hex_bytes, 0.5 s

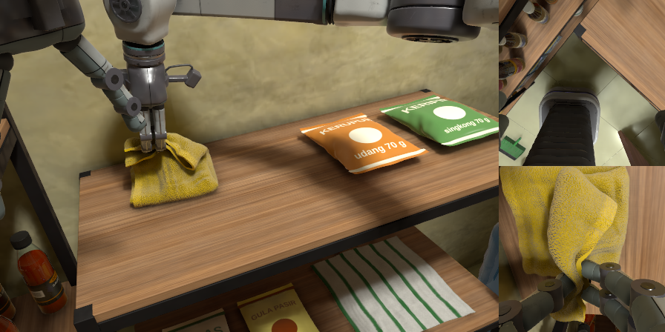R -193 288 583, -17 98 11, 29 16 -94, 2, tips 0 -14 147, 12 6 147, -12 5 147. L -165 142 280, 0 100 0, 52 0 85, 126, tips 0 75 145, 12 -74 147, -12 -74 147. Camera 1244, -5 51 86, 100 9 0

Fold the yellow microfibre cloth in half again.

7FD81B863800800800FFF800800800800800800800800800800800800800800800000800800800800800800800800800
